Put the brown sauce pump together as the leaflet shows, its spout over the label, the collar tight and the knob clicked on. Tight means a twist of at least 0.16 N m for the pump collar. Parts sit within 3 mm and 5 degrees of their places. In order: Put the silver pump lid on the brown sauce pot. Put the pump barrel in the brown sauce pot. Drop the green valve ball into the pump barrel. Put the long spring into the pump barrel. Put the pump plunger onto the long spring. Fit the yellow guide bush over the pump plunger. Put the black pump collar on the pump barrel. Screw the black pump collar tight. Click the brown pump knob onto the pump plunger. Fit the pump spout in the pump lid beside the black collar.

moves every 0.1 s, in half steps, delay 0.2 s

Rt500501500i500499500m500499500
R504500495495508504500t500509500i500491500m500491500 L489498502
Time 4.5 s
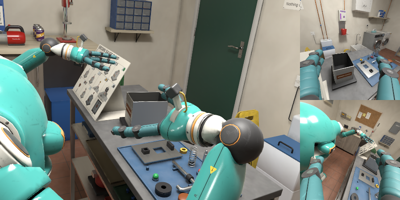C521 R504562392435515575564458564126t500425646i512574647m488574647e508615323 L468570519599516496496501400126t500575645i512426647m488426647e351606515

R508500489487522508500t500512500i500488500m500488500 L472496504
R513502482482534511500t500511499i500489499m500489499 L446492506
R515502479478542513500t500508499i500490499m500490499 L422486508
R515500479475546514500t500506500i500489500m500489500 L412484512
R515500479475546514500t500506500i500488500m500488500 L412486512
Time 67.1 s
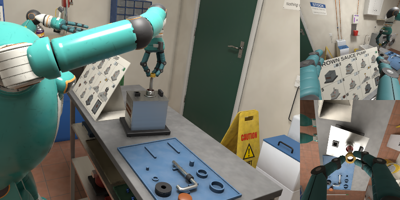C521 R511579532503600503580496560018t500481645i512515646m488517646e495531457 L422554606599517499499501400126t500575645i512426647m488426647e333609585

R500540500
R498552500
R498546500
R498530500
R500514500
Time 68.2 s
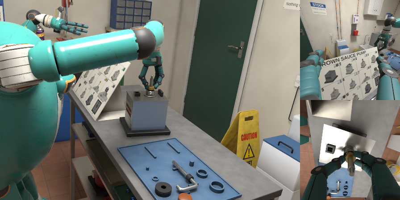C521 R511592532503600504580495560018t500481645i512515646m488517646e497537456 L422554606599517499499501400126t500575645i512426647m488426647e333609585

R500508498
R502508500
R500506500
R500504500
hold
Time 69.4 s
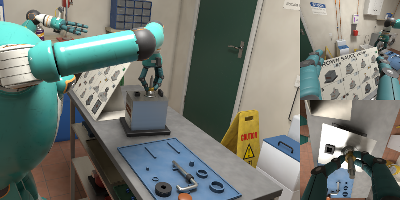C521 R511593532504600504580494560020t500479646i512516646m488518646e497538456 L421554606599517499499501400126t500575645i512426647m488426647e333609585

R500468502
R500458500t500499500i500504500m500503500
R500464498i500504500
R500480500
hold
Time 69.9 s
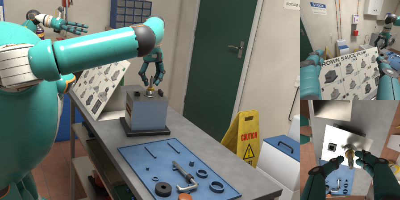C521 R511586532504600504580495560028t500477645i512521646m488522646e496535456 L421554606599517499499501400126t500575645i512426647m488426647e333609585

R500500500t500499500
Rm500501500
Rt500503500i500497500m500497500
Ri500496500m500496500
Rt500504500i500496500
Rt500504500i500496500m500496500
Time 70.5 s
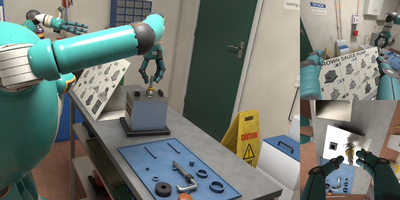C521 R511585532503600504580495560025t500478645i512520646m488520646e496534456 L421554606599517499499501400126t500575645i512426647m488426647e333609585

Ri500496500m500496500
Rt500504500i500496500m500496500
Ri500496500m500496500
Rt500504500i500496500m500496500
Ri500496500m500496500
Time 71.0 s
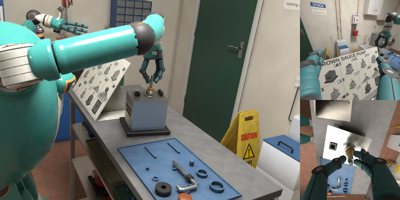C521 R511585532503600504580495560014t500484645i512515646m488515646e496534456 L422554606599517499499501400126t500575645i512426647m488426647e333609585

Rt500504500i500496500m500496500
Ri500496500m500496500
Rt500499500i500496500m500496500
Ri500496500m500501500
Ri500495500
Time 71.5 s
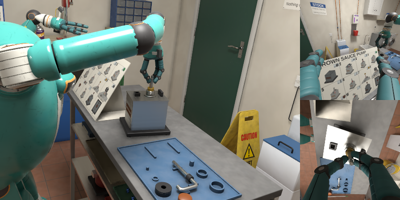C521 R511585532503600504580495560006t500487645i512509646m488510647e496534456 L422554606599517499499501400126t500575645i512426647m488426647e333609585

Rt500502500i500499500m500498500
Rt500506498i500497498m500494498
hold
R496500502t500506498i500496498m500494498
R494500503t500506498
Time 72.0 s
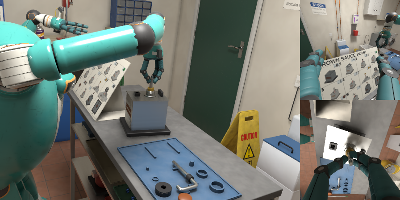C521 R511585532503600504580495560003t500487645i512506646m488509646e496534456 L422554606599517499499501400126t500575645i512426647m488426647e333609585

R496500498i500496498
R497500494t500506498e501492492
R503500494
R510500497
R508500503
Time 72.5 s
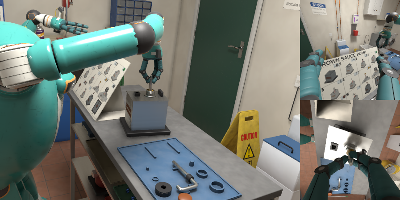C521 R510585531503600504580495560002t500488645i512506646m488509646e496533456 L422554606599517499499501400126t500575645i512426647m488426647e333609585

R503500508
R497500506t500506498m500494498
R492500503
R496500498t500507497i500495498m500493497
R502500496
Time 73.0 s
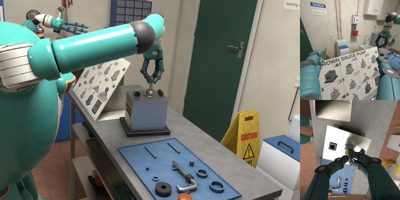C521 R511585532503600504580495560002t500488645i512506646m488509647e496533457 L422554606599517499499501400126t500575645i512426647m488426647e333609585

hold
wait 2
Rt500504499i500498500m500496499
R500498500t500501500i500499500m500499500
R500496500t500498500i500501500m500502500
R500494500t500497500i500503500m500503500
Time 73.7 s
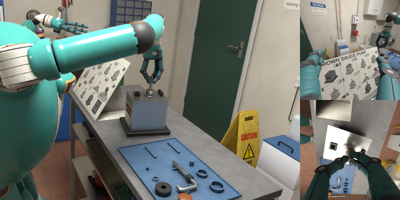C521 R511585532503600504580495560003t500488645i512506646m488509647e496533456 L422554606599517499499501400126t500575645i512426647m488426647e333609585

R500478500t500496499i500504499m500504499
R501462494t500492500i500511500m500509500
R505458469502506498500t500485500i500519500m500517500
R509470439505516493500t500478500i500525501m500523500
R512496412511528487500t500479500i500524501m500522500
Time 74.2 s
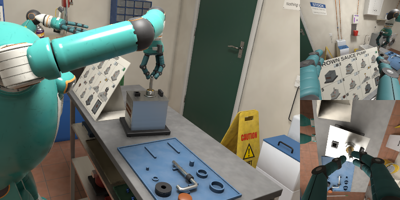C521 R511579531504600504580495560017t500480645i512514646m488516647e495531456 L421554606599517499499501400126t500575645i512426647m488426647e333609585

R514522396516538484500t500487500
R513538390520546482500
R511542390522550483500
R512546394523554487500
R512548394525558491500e482512377
